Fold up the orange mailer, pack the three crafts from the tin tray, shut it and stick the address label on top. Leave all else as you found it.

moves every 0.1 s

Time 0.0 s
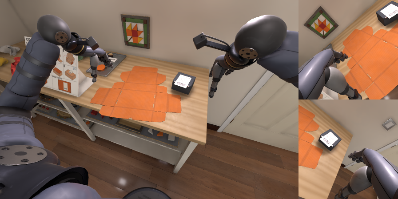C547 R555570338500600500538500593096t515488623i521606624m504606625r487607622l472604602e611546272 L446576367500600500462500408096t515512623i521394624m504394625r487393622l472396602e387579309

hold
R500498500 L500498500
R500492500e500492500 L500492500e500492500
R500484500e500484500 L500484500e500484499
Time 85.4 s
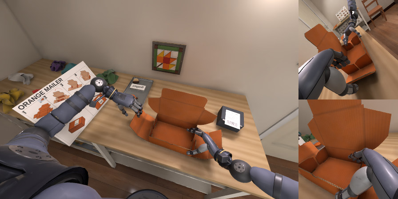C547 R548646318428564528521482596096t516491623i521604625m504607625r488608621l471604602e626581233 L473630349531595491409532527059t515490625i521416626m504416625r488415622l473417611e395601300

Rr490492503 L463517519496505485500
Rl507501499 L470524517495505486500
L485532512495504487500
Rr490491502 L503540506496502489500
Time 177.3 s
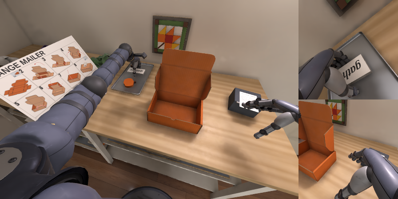C547 R586587311446582518515488598096t515488623i521606624m504606625r487606621l472604602e631565202 L476622437500600500473500404072t515497625i521410625m504410625r488409622l472408608e446574338

L500501500m500500501
Lt500497500i500505500m500504501r500504500l500504501
Lt500489500i500513500m500512501r500512500l500512501
Lt500489500i500513500m500512500r500512500l500513501
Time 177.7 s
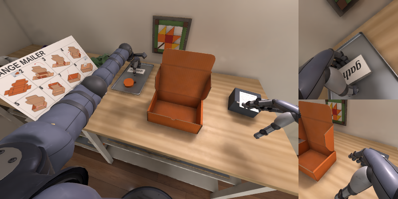C547 R586587311446582518515488598096t515488623i521606624m504606625r487606621l472604602e631565202 L476622437500600501473500404058t515491625i521418625m504416626r488417622l472417610e446574338

Lt500490500i500512500m500512500r500512500l500511500
Lt500501500i500508500m500512500r500512500l500510500
Lt500498500i500501500m500499500r500501500l500502500
Lt500490499i500502499m500498499r500501500
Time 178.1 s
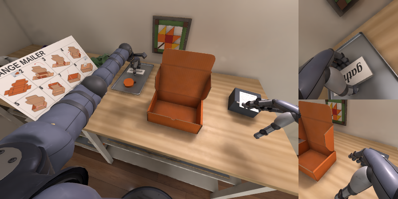C547 R586587311446582518515488598096t515488623i521606624m504606625r487606621l472604602e631565202 L476622437500600500473500404052t516492625i521424625m504424625r487424622l472426610e446574338

Lt500482498i500503499m500497499r500500499
Lt500483498m500500499r500501499
Lt500483498i500508499m500505499l500502500
hold
L500496500r500501500
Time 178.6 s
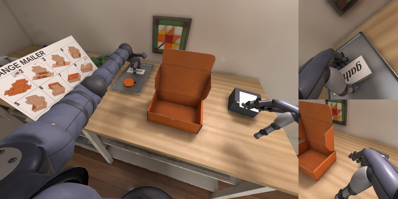C547 R586587311446582518515488598096t515488623i521606624m504606625r487606621l472604602e631565202 L476622437500600500473500404050t516488624i521423625m504422625r487422621l472425609e446574338

L500490500t500485498
L500477500
L500469500
L500478500
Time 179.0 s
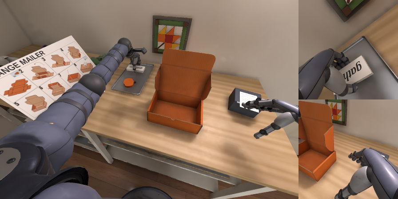C547 R586587311446582518515488598096t515488623i521606624m504606625r487606621l472604602e631565202 L476613437500600500473500404050t516488624i521423625m504422625r487422622l472426609e445572338

hold
hold
L499500500
hold
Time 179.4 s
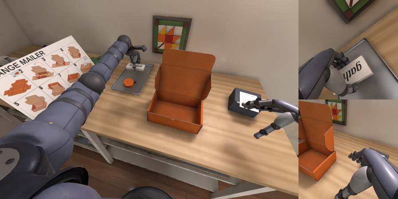C547 R586587311446582518515488598096t515488623i521606624m504606625r487606621l472604602e631565202 L476612437499600500473500404050t516488624i521423625m504422625r487422622l472426609e444571338

hold
L497491490t499485498
L494483480e468513494
L491479473
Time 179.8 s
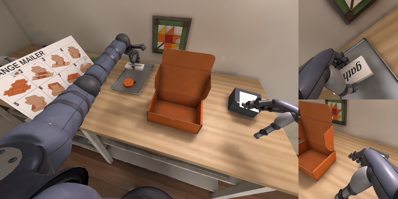C547 R586587311446582518515488598096t515488623i521606624m504606625r487606621l472604602e631565202 L475608433499600500473500404050t515488624i521423625m504422625r487422622l472426609e437574337

L490480469
L490484465
L491489463
L491491459499499499500
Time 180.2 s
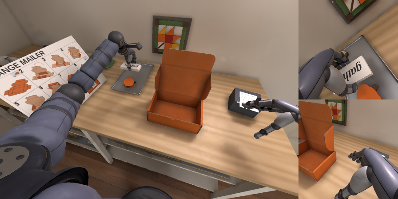C547 R586587311446582518515488598096t515488623i521606624m504606625r487606621l472604602e631565202 L471601418499600501473501404050t515488624i521423625m504422625r487421622l472426609e422580332

L491492455
L491492453
L493493452
L494494452499499500500
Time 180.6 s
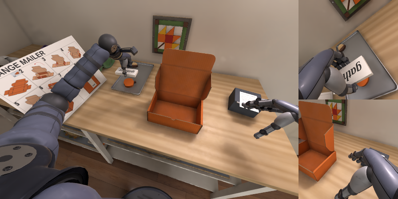C547 R586587311446582518515488598096t515488623i521606624m504606625r487606621l472604602e631565202 L467598398500600501474501403050t515488624i521423625m504422625r487421622l472426609e408584324

L495495454
L498496454498499500500
L501496453498499500500
L504496451499498500500e484496488
